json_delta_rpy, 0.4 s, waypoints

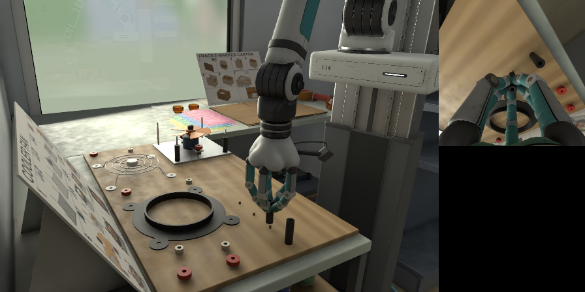R 542 63 891, 0 0 -100, 93 -36 0, 11, tips 0 -12 147, 13 -4 147, 8 12 147, -9 11 147, -12 -4 146. Base. Camera 1072 445 1243, -66 -67 -33, -71 70 1

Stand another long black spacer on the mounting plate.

{"arm": {"position": {"x": -30.3, "y": -142.6, "z": 33.1}, "rotation": {"roll": 0.1, "pitch": 0.0, "yaw": -0.6}, "grip": 0.00, "thumb": {"thumb_x": 0.0, "thumb_y": 8.5, "thumb_z": -4.5}, "index": {"index_x": -10.0, "index_y": 4.0, "index_z": -6.0}, "middle": {"middle_x": -6.5, "middle_y": -9.5, "middle_z": -6.5}, "ring": {"ring_x": 8.0, "ring_y": -10.5, "ring_z": -7.5}, "little": {"little_x": 7.9, "little_y": 1.0, "little_z": -4.4}}}
